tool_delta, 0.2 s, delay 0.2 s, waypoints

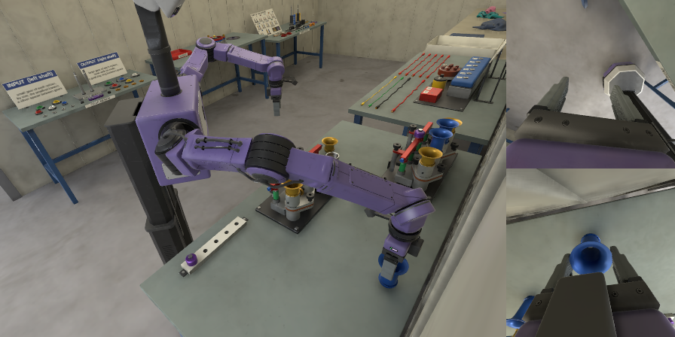R 307 688 464, 0 100 -1, -67 0 -74, 72. L 60 613 1322, 0 100 0, -13 0 -99, 78. Base. Camera 781, -6 59 81, 100 10 0

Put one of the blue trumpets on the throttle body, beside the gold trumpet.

R427472443500499499488 L499500500500500500500 B500500500
